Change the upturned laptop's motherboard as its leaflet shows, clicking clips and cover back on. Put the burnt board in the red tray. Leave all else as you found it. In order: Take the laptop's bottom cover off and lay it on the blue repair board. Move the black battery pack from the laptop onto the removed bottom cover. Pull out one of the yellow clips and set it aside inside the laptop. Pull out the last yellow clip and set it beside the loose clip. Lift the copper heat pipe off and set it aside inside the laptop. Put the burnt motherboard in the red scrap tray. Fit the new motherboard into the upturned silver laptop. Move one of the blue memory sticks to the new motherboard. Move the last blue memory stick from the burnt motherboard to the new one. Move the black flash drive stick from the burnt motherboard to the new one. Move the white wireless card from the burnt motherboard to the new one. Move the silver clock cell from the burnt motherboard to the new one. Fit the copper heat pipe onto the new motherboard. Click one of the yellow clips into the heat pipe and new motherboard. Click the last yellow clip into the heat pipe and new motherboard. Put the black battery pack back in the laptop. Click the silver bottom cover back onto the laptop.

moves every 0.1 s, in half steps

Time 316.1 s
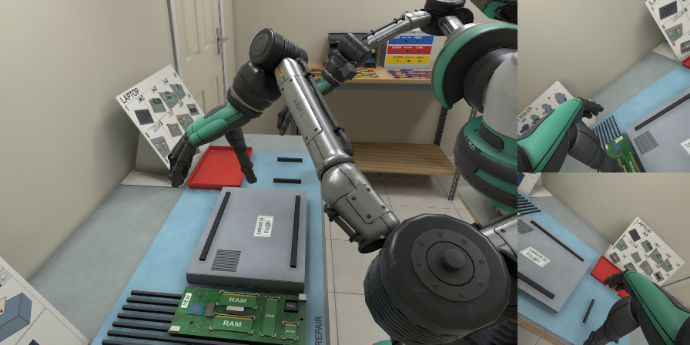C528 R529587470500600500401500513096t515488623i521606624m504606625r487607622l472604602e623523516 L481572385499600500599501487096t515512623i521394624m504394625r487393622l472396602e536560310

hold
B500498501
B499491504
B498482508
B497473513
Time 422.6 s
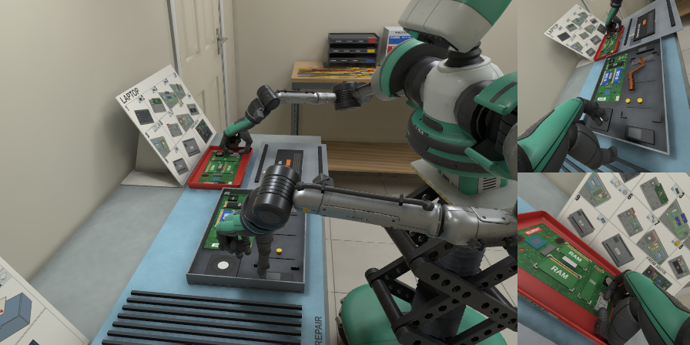C528 R481631528500600500401499512005t517532606i518561607m506543569r491540561l480539555e578595569 L495613379500600500553500415046t515484625i524423625m506422625r490460566l478461560e585564336

Rm500500497r500500497l500500498
hold
R500504500m500500497r500501498l500501498
R500494500
R502480499
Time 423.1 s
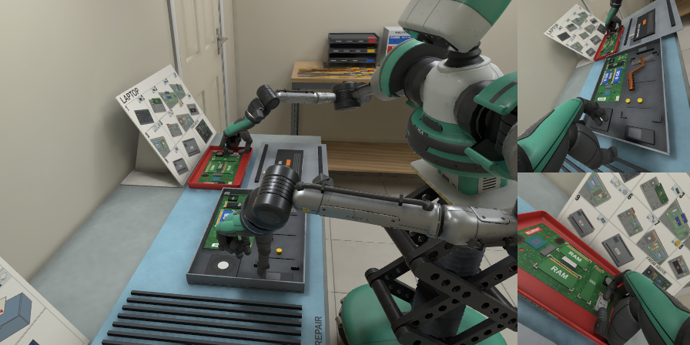C528 R481631528500600500401500512005t518532606i518561608m506543565r491540558l479540552e578594569 L495613379500600500553500415046t515484625i524423626m506422625r490460566l478461560e585565336

R502460493i501493497m500501498r499501499l500501499
R505446483e487484500
R510444456
R516450428m500501499r500501499l500501499
R521470406
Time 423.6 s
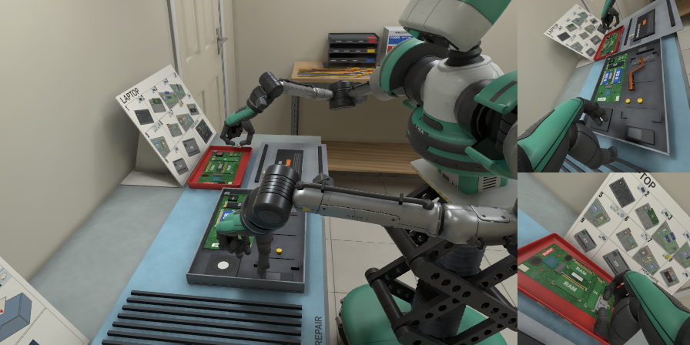C528 R483618517500600500401500512005t518532607i518561608m506545563r490542557l479541551e573593567 L495613379500600500553500415046t515484625i524423626m506422625r490460566l478461560e585564336

R521484398
R523498394500500500500r500501499
R523500394
R523500394
R523500394
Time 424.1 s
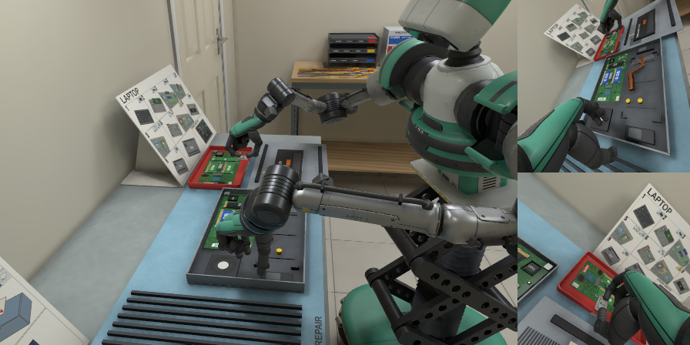C528 R489617490499600500401499513006t518532607i518561608m506545562r490542556l478542551e562600553 L495613379500600500553500415046t515484625i524423626m506422625r490460566l478461560e585564336

R523502394500500500500e457514434
R523502394
R521502396
R521506396498500501500
R520520407
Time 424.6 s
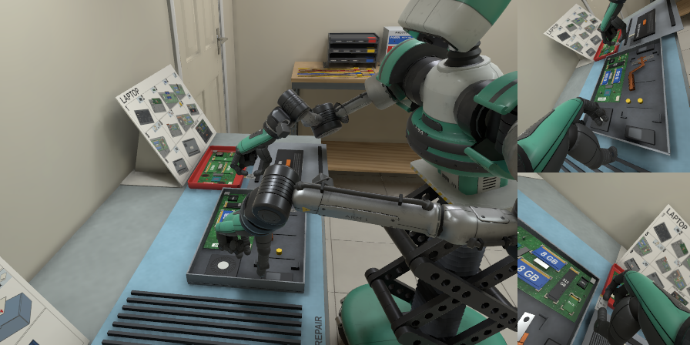C528 R494618466499600500401499513006t518532607i518561608m506545562r490542556l478542551e553604534 L495613379500600500553500415046t515484625i524423625m506422625r490460566l478461560e585564336

R518532421
R511536450
R504532476500500500500
R501518494
hold
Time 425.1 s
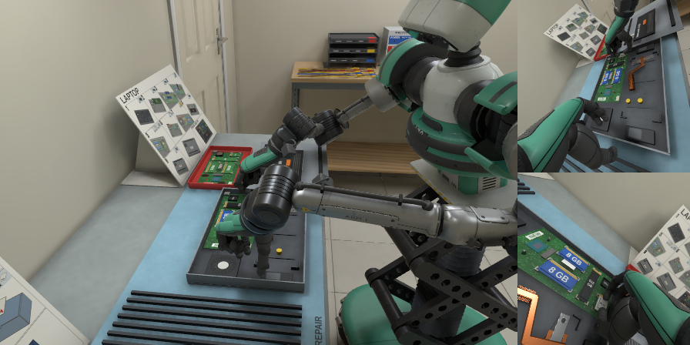C528 R497625454499600500401499513006t518532607i518561608m506545562r490542556l478542551e553607526 L495613379500600500553500415046t515484625i524423626m506422625r490460566l478461560e585564336

R500500500
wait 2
R498504501500498500500
R497508503
R497512503500498500500e500498510
R500512503
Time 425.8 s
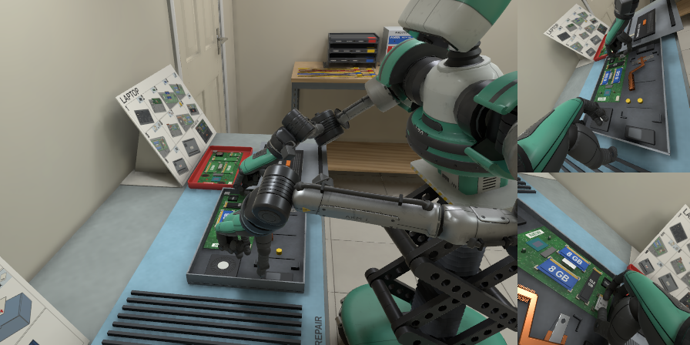C528 R496627455499600500401499512006t518532607i518561608m506545562r490542556l478542551e553607527 L495613379500600500553500415046t515484625i524423626m506422625r490460566l478461560e585564336

R498510501
R500508500t500504498i501495498
Rt500501499i500498499
Rt500499500i500501500
Rt500498500
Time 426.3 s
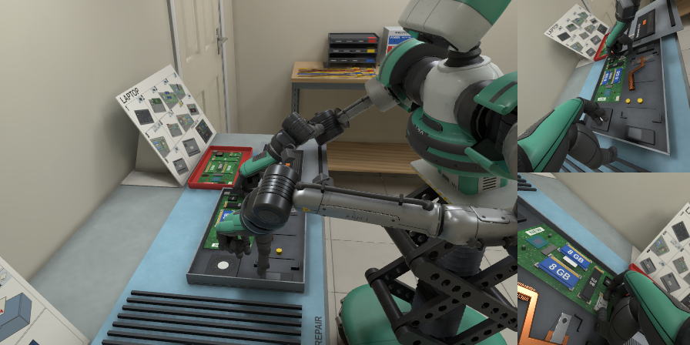C528 R496628455498600500401499512006t518532606i518561608m506545562r490542556l478542551e553607527 L495613379500600500553500415046t515484625i524423625m506422625r490460566l478461560e585564336

Rt500497500i500502500
Rt500497500i500503500
Rt500497501i500504501
Ri499503501
Rt500498501i499503501
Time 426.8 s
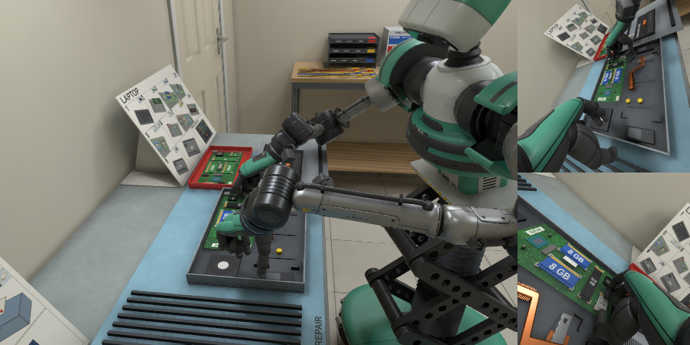C528 R496628455499600500401499512011t518528606i518564608m506545562r490542556l478542551e553607527 L495613379500600500553500415046t515484625i524423625m506422625r490460566l478461560e585564336

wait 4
Rt500501500
R500498500
R500486500i500500501
R500472503500498500500
R496456511500492500500m500499503r500499502l500499501
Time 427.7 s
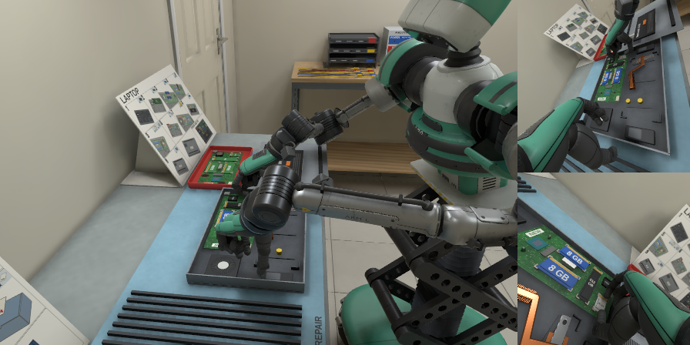C528 R496627455499600500401499512012t518528607i517565608m506545562r490542556l478542551e552606527 L495613379500600500553500415046t515484625i524423626m506422625r490460566l478461560e585564336

R490450529500486500500m500498507r500499503l500499503
R480454558500478500500m500499508r500498507l501498506
R468468582500472500500i500500499m500499507r500499506l500500504
R462482600500470500500m500500505l500499502
R460492604500472500500t500501500r500500502l500500502e535474588
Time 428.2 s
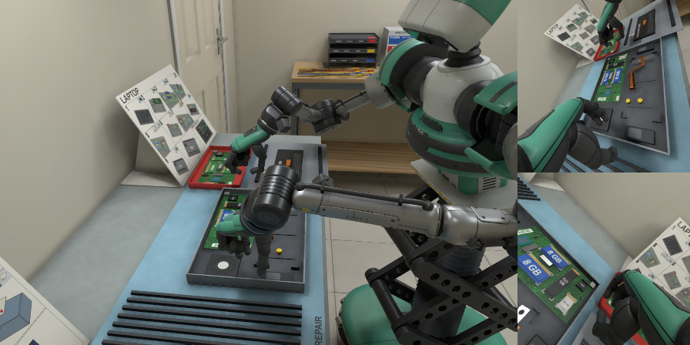C528 R490617470499600500400499492010t518529607i518565608m506543572r490540563l478540556e555602541 L495613379500600500553500415046t515484625i524423625m506422625r490460566l478461560e585564336

R460496604500474500500m500501502r500500502
R460498604500474500500
R460500604500474500500m500500501r500500502l500500502
R459498605500474500500t500500499
R459498605500474500500i500499500
